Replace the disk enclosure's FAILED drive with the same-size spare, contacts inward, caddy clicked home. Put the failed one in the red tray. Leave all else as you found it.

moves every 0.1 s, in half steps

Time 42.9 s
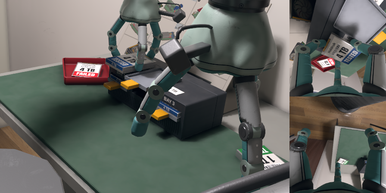C525 R523556349500600500470500595142t500418647i571541647m429541647e547517286 L502582479499600500517500401073t500545646i536479646m460476646e443501447

Lt500503500i502498500m497499500
L498492496t500504500i503498500m497498500
L497482497t500508500i510494500m494497500
L497470497500502500500t500506500m496498500
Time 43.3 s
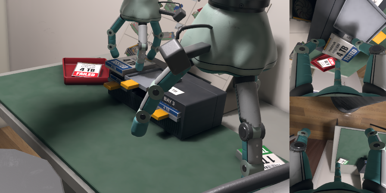C525 R523556349500600500470500595142t500418647i571541647m429541647e547517286 L502581479499600500517500401083t500551647i540477646m456474647e443500446

L490466491500514500500
L482474484500532500500
L474486476502560499500
L471496473499584498500
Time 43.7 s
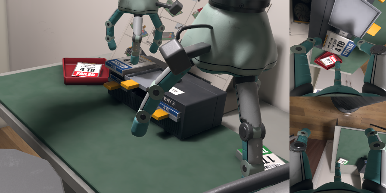C525 R523556349500600500470500595142t500418647i571541647m429541647e547517286 L500576477499600500501500400092t500554646i547473646m453473647e439498446

L471502473499600498500e461512511
L469504474499604498500
L469504474500596500500
L478500479500568500500e472520510
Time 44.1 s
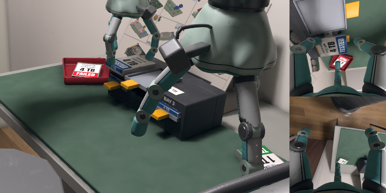C525 R523556349500600500470500595142t500418647i571541647m429541647e547517286 L495577473500600500444500417092t500554646i547473646m453473647e431499447

L488498488
hold
hold
hold
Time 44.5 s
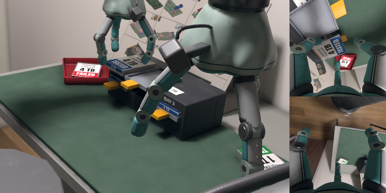C525 R523556349500600500470500595142t500418647i571541647m429541647e547517286 L493578472500600500432500427092t500554646i547473646m453473647e429501448

hold
L501496502500488500500t500496500i497502500m503502500
L508496508500474500500t500495500i494504500m506503500
L518496516500448500500t500497500i497502500m503501500
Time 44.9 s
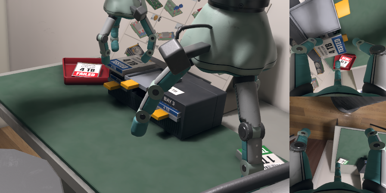C525 R523556349500600500470500595142t500418647i571541647m429541647e547517286 L494578473500600500439500421084t500550646i543475646m457475647e430501448

L527498523500428500500t500494500i493504500m507504500
L534498529502410499500t500500501i501500500m499500500
L535498530502406499500t500501500
L534500529502412499500
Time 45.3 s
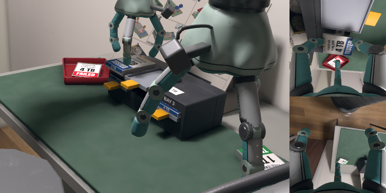C525 R523556349500600500470500595142t500418647i571541647m429541647e547517286 L500578478500600500487500401082t500549647i543476646m458476647e438501448

L527504523499424498500
L517514514499448498500
L507520506502472499500
L500516500
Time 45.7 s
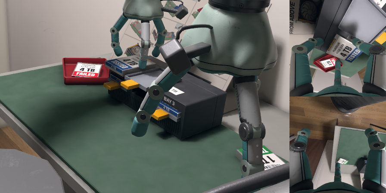C525 R523556349500600500470500595142t500418647i571541647m429541647e547517286 L504581481500600500517500401084t500550647i543476646m457475647e444503447

L497506499
L494498501
L493496503
L492496506
